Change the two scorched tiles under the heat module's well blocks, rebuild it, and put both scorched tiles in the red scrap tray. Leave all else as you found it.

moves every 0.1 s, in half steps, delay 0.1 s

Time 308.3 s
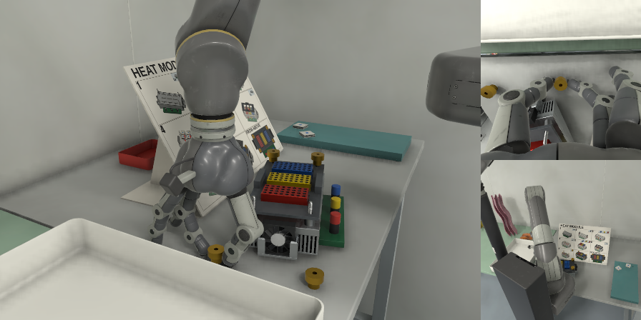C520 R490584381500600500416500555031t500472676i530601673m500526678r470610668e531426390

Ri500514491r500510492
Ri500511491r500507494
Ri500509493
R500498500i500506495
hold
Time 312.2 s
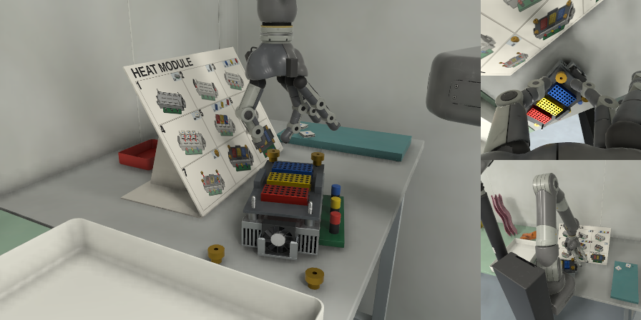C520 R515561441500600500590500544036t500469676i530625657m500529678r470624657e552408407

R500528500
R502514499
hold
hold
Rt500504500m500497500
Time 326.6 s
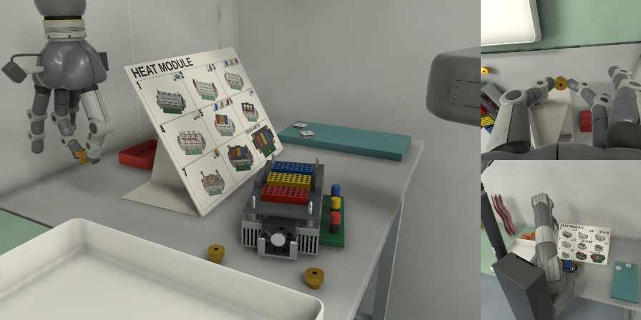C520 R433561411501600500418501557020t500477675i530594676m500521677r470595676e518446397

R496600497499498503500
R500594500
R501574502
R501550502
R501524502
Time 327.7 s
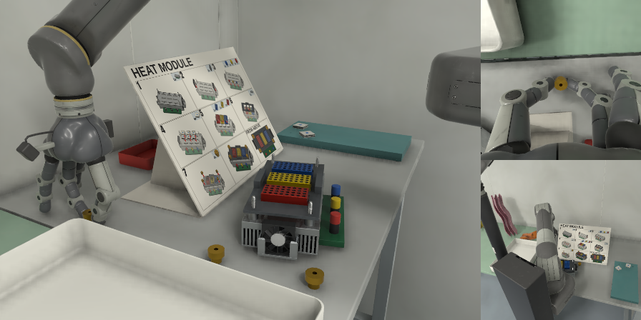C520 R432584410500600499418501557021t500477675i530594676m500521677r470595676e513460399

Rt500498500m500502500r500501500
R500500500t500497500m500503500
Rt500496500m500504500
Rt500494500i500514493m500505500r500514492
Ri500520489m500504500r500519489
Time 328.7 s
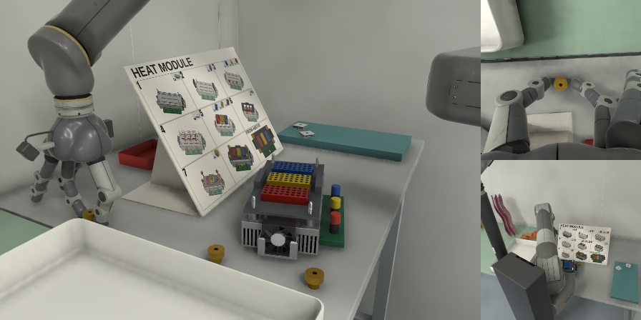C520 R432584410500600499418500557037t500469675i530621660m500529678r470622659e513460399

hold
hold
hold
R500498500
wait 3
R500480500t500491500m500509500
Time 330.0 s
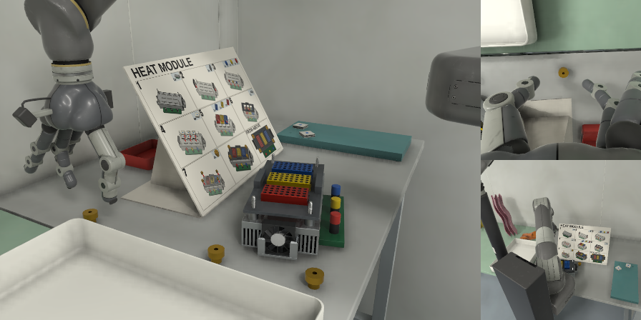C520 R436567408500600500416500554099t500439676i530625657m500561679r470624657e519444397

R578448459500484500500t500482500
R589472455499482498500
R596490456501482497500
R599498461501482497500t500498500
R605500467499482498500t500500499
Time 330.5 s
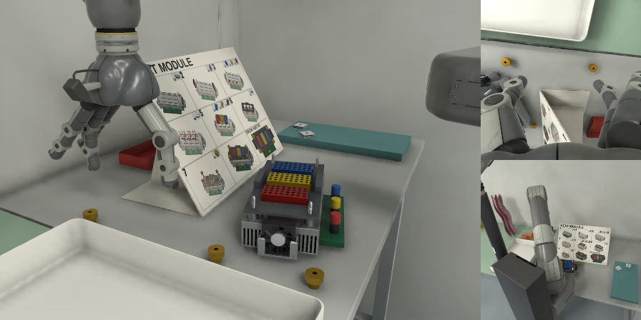C520 R461559397499600500408499540129t500422676i530625657m500575678r470624657e534423393

R605500478499482498500
R606500493501484497500
R606500507501488497500
R603500522498490496500
R600500535498492496500
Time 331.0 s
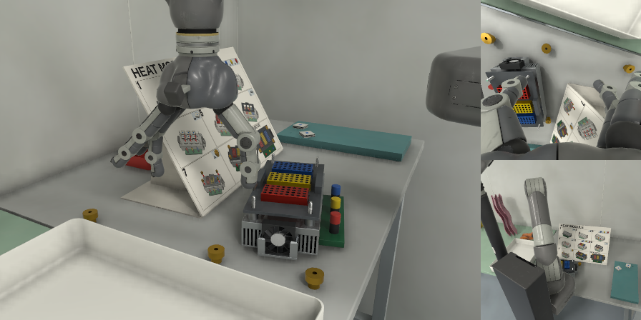C520 R490559397499600500404499526129t500423675i530625657m500575678r470624657e548410394

R596500548499496498500
R592500554499496498500
R591500555
R585502553501498497500
R565508539
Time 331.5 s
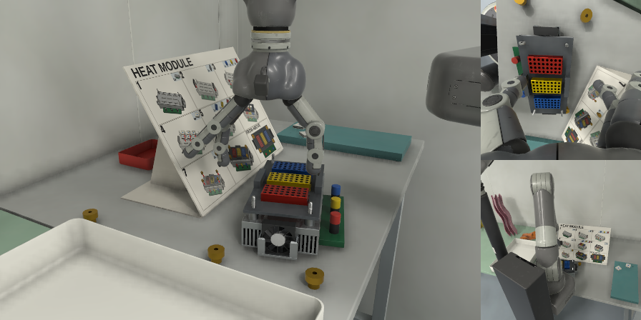C520 R515559411500600500403500523129t500423675i530625657m500575678r470624657e560402403

R541512524502498499500
R518510513
hold
R500500500
hold
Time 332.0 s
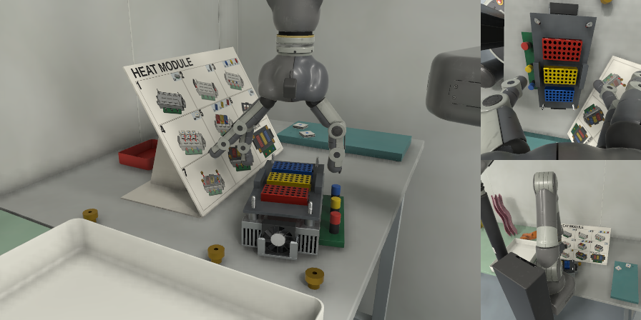C520 R520561415500600500402500522129t500423675i530625657m500575678r470624657e561402404

hold
hold
hold
R500520500
R500538500
R500538500
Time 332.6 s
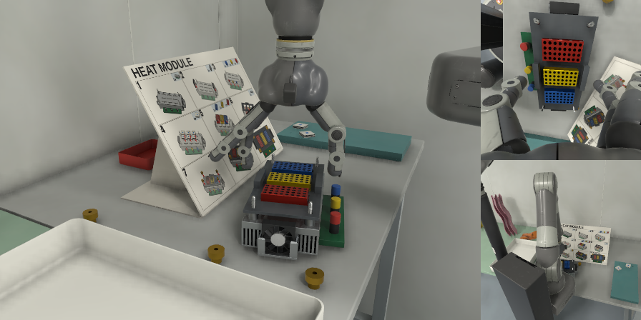C520 R520565414500600500402500522129t500423675i530625657m500575678r470624657e557405405

R500528500
R503514501
hold
hold
hold
Rt500509501m500493500
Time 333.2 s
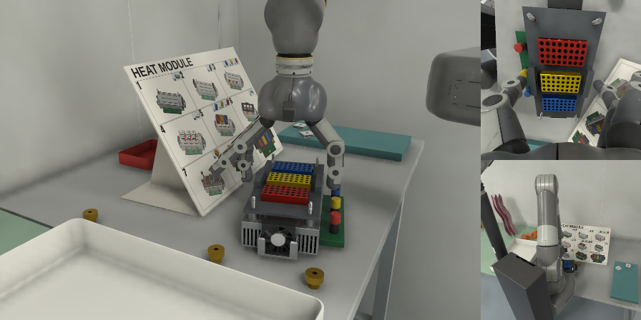C520 R520569415500600500402500522129t500423675i530625657m500575678r470624657e553407406

Rt500512501m500489500
Rt500511500m500489499
R500500500t500507500m500496500
Rt500497501m500495501
Rt500505501i500497503m500482501r500497503
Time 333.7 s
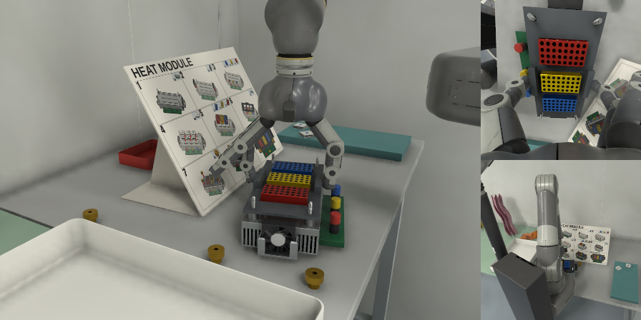C520 R520569415500600500402500522113t500431676i530625657m500567678r470624657e553407406

Rt500514502i500493506m500470500r500493506
Rt500519502i500491508m500469499r500492507
R500494500t500523500i500492506m500467497r500490508
R500480500t500523500i500492506r500492506
R500468500i500493505r500493505
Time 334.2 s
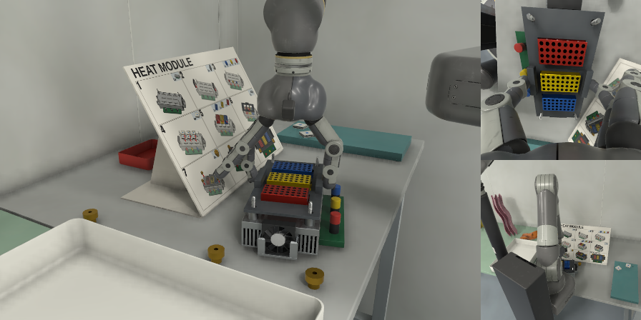C520 R520567415500600500402500522109t500431677i530611668m500564678r470613667e555406406

R502460499
R500464500
Rt500521500i500501499m500466497r500497502
hold
R500500500
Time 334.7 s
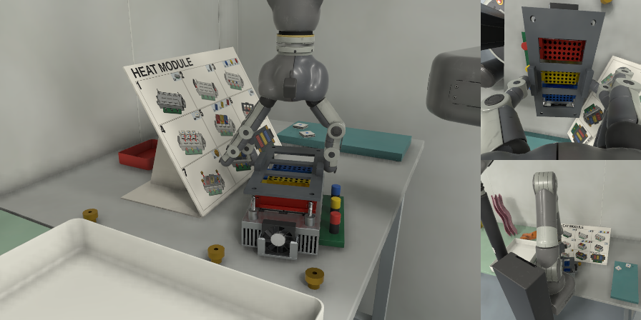C520 R520561415500600500402500522110t500431676i530604673m500564678r470608670e561402404

hold
R505490506
R513476518500502500500
R530474541498504501500
R547486566500506500500
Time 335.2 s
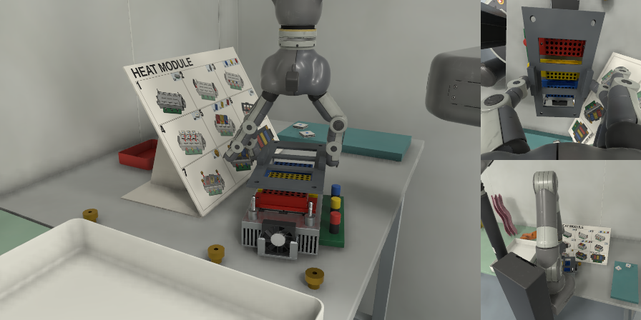C520 R523557419500600500403500523109t500431676i530603674m500564678r470607671e566400406

R558496583499508498500
R559500587499508498500
R564500587500508500500
R564498587502508499500
R562498587502506499500
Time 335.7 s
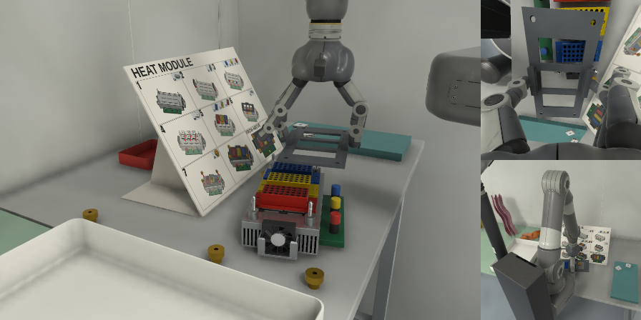C520 R540557443500600500405500530109t500431676i530603674m500564678r470607671e574399417

R560498588502506499500
R562498587500508500500
R564498587500508500500
R562498587502508499500
R559498587501508497500e514510536
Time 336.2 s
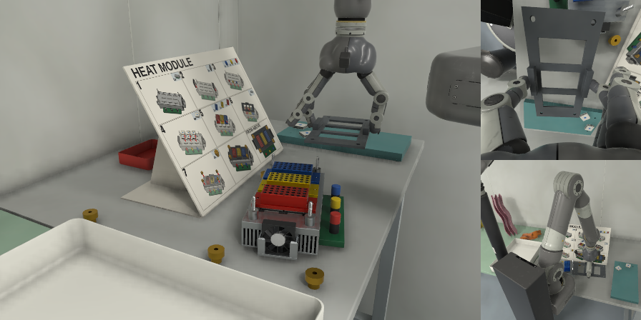C520 R557557467499600499407500536109t500431676i530603674m500564678r470607671e582400429

R559498587501508497500e514512538
R562498587502508499500e520514539
R562500587502508499500
R562500587502508499500
R559512582502506499500
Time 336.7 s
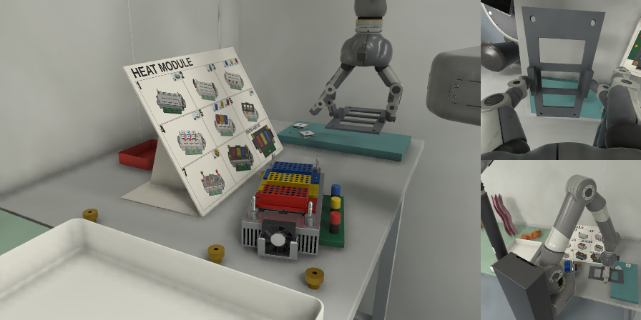C520 R573558491500600499410500543109t500431676i530603674m500564678r470607671e587405441

R555532578500506500500
R541558560500506500500
R525580537
R512578514
R504560503
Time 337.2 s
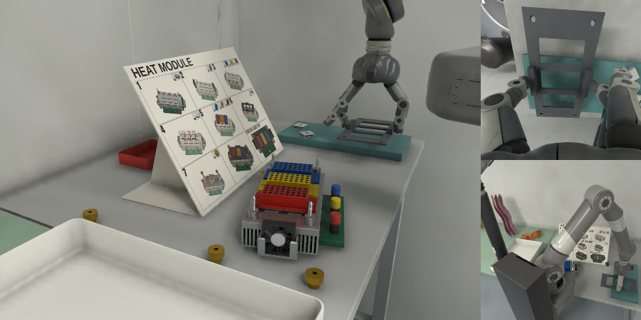C520 R583574505500600498411501546109t500431676i530603674m500564678r470607671e590418459

R499534498
R497512499503500501500
hold
hold
hold
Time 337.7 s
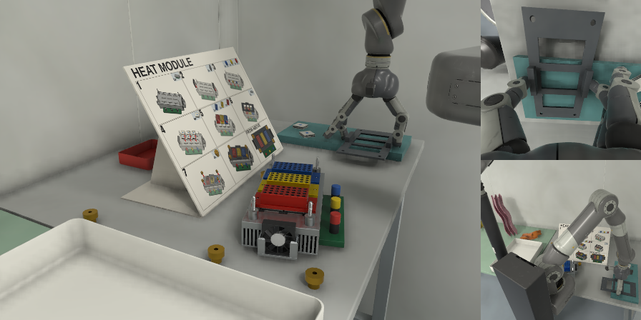C520 R583579505500600500411500546109t500431676i530603674m500563678r470607671e589421462

hold
hold
R499498498
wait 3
R500500500t500511501i500503498m500483500
Rt500501500i500501500m500500501
Rt500499500m500501500
Rt500497500m500502500
Rt500496500m500503500
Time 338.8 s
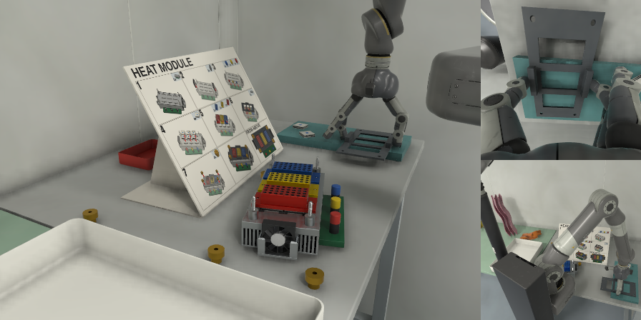C520 R583579505500600500411500546114t500429676i530603674m500566678r470607671e589421462

Rt500493500i500506496m500508500r500505497
Rt500493500i500514491m500509500r500510493
Rt500496500r500512490
Ri500512491
Ri500510492r500509492
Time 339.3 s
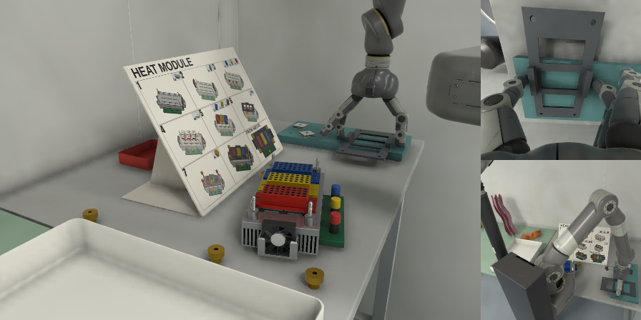C520 R583579505500600500411500546130t500422676i530615665m500575679r470615665e589421462

Ri500508493r500508493
hold
Rr500507494
Rr500507494
R500498500i500501499
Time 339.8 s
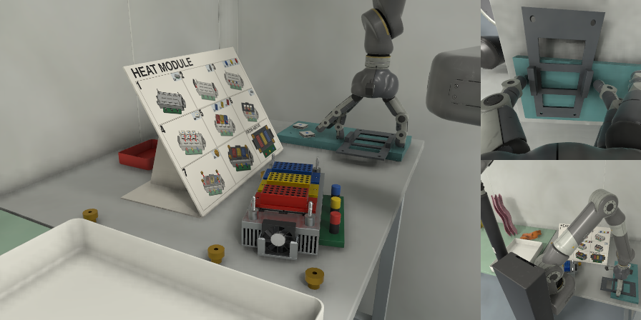C520 R583579505500600500411500546130t500422676i530624658m500575678r470619662e589421462

hold
hold
hold
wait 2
R500480500t500509500m500493500
R499456498t500512500m500489500
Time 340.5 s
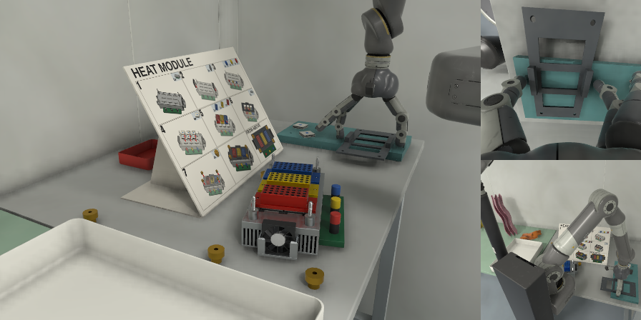C520 R583578505500600500411500546130t500422676i530624657m500575678r470625657e589420461

R496438493t500511500m500489500
R489430483t500508500m500489500
R471434461500498500500t500505500m500489500
R455448438499494498500t500505500m500491500
R444472421499492498500t500507500m500496500
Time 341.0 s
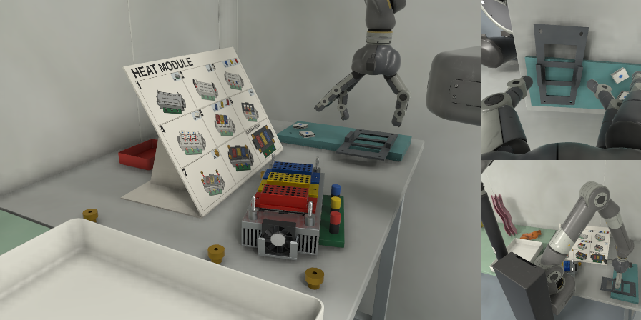C520 R579561499500600501411499545100t500434676i530624657m500558678r470625657e589407445

R439492414498494501500t500508500m500497500
R439500414498494501500t500501500i500499501m500493499r500499500
R438500413497492499500t500512500i500495504m500475497r500497503
R438500413500492500500t500503500i500501500m500501500r500501499
R438500413500492500500t500503500r500503497
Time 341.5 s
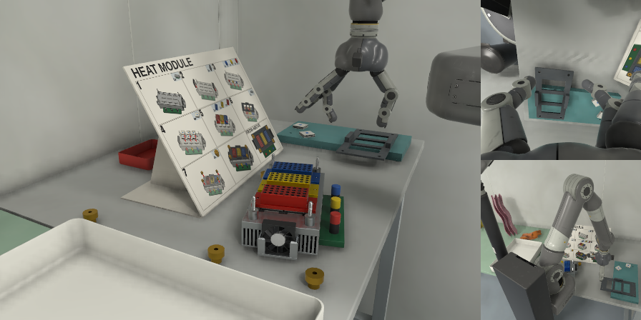C520 R562559475500600500408500539076t500443676i530622659m500542677r470621660e581402432

R440500412498492501500m500513501
R438500413498492501500
R438500413498494501500
R439500414498494501500
R441500413498492501500
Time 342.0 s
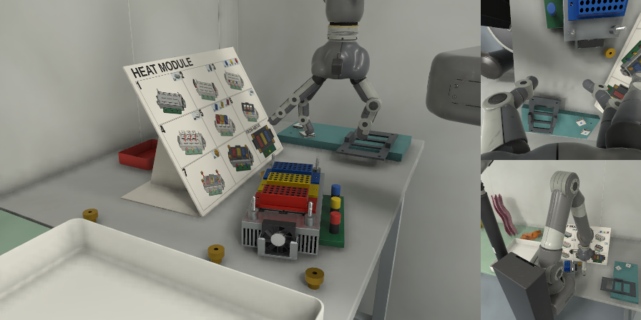C520 R545559451500600500405500533087t500444676i530625657m500554678r470624657e573400420

R439500414500492500500
R438498413500492500500
R438498413498492501500
R439500414498492501500
R444502421498494501500
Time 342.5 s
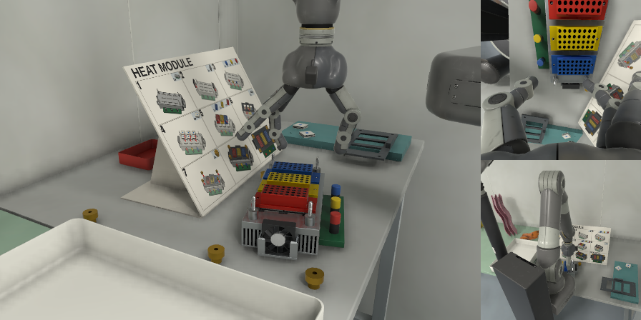C520 R528559427500600500403500526087t500444676i530625657m500554678r470625657e565400408

R458508438498494501500
R473514460
R487510482
hold
hold
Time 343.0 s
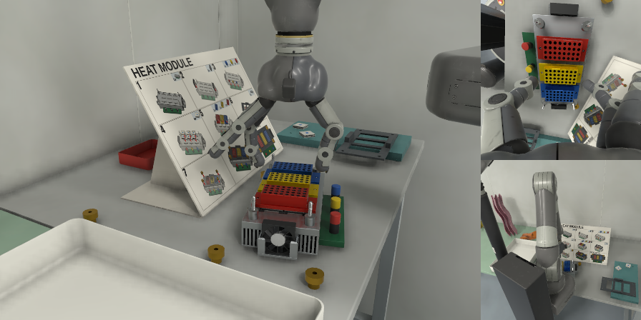C520 R520561414501600500402501522087t500444676i530625657m500554678r470625657e560402404

hold
hold
R500500500
hold
hold
R500520500
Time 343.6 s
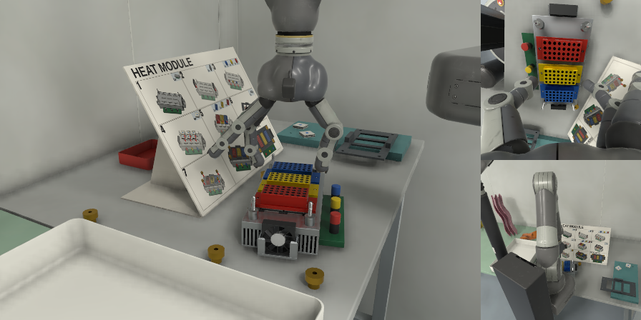C520 R520561414500600500402500522087t500444676i530625657m500554678r470625657e560402404

R500538500
R500538500
R501528502
R503514501
hold
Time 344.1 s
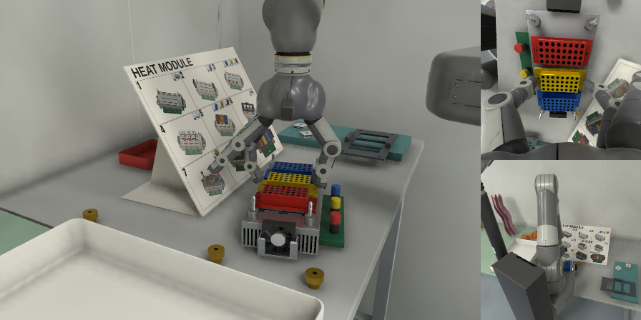C520 R520569415500600500402500522087t500444676i530625657m500554678r470625657e553407406

hold
Rt500503500m500496500
R500500500t500511500m500488500
Rt500511500m500488500
Rt500511500m500490500
Rt500500499m500499500
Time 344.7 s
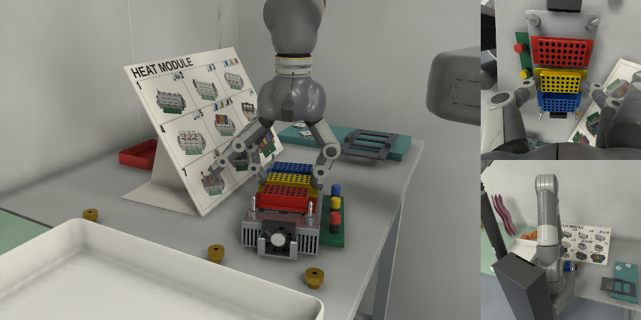C520 R520569415500600500402500522070t500451677i530625657m500545678r470625657e553407406

Rt500505499i500497502m500491499r500498502
Rt500510498i500493506m500482497r500493506
Rt500516498i500493506m500476495
R500498500i500492506r500492506
R500486500t500517498i500492506m500476495r500492506
R500472500i500492506r500492506
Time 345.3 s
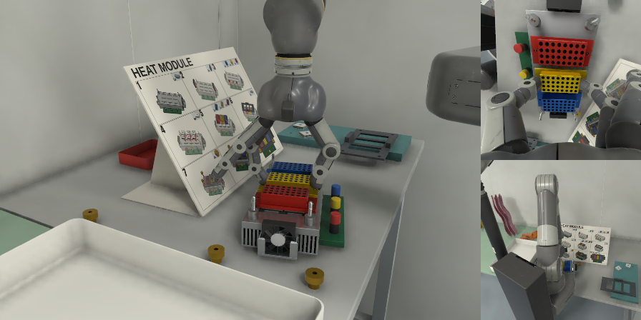C520 R520569415500600500403500522068t500452676i530616664m500543678r470617663e554406406

R500464500i500492505r500492505e531478482
R500462500i500492505r500492505
R500474500i500492505r500492505
Ri500492505r500492505
Ri500492505r500492505
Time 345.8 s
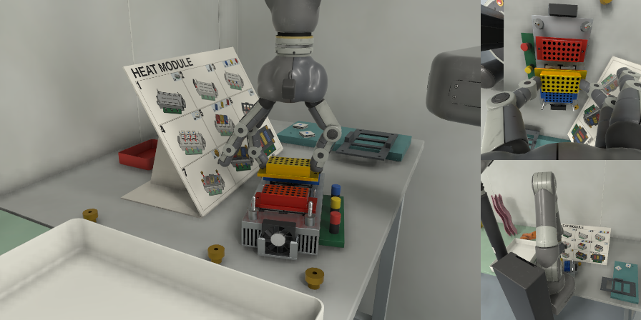C520 R520561415500600500402500522068t500452676i530605672m500544678r470605671e560402403

hold
R501496502
R507484510500504500500
R516474523500508500500
R531480545500516500500
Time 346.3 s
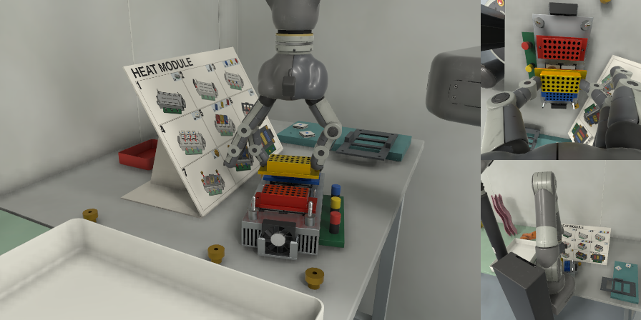C520 R521559416500600500403500524068t500452676i530598676m500544678r470598676e564401404

R547492566500524500500
R554498576500526500500
R554498580500528500500
R555500578500528500500
R555504578502528499500
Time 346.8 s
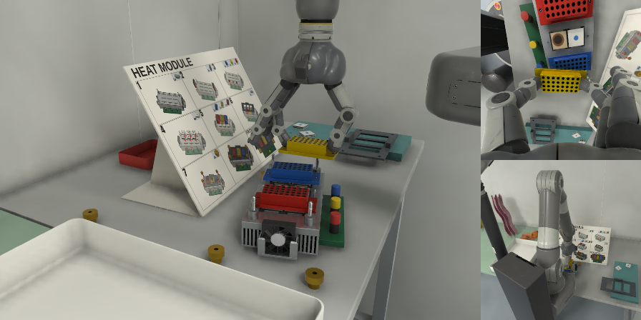C520 R534557435500600499411500546068t500452676i530598676m500544678r470598676e570399412

R555514578501528497500
R550528573499526498500
R541550560502522499500
R531570545502516499500
R518580527502510499500
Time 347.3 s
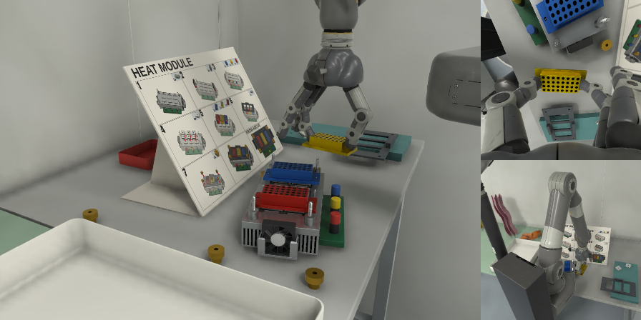C520 R547566454500600499425501566068t500452676i530598676m500544678r470598676e567406429

R509578513
R504562503
R501540497
R499518498501500502500
R500504500
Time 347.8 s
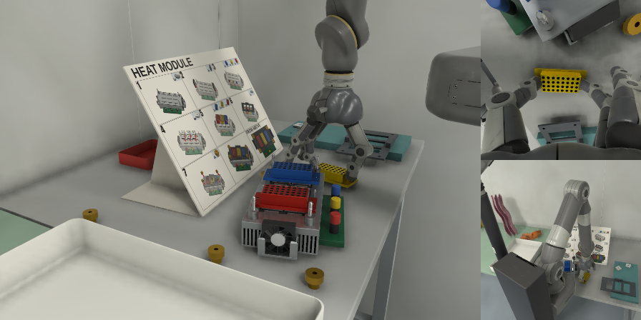C520 R549583457501600500426501568068t500452676i530598676m500544678r470598676e560417441

hold
hold
R499500498t500512498i500500499m500481496
Rt500504499i500500499m500494499
R500500500t500499500i500501500m500501500
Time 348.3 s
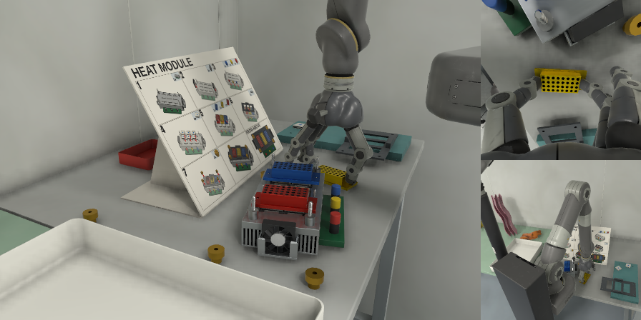C520 R549583457500600500427500568069t500452676i530597675m500544678r470598676e560417441

Rt500498500i500501500m500502500
Rt500497500m500503500
Rt500496500m500504500
Rt500491500i500513493m500509500r500513492
Rt500494500i500516490r500515491
Rt500497500i500514491m500508500r500516490
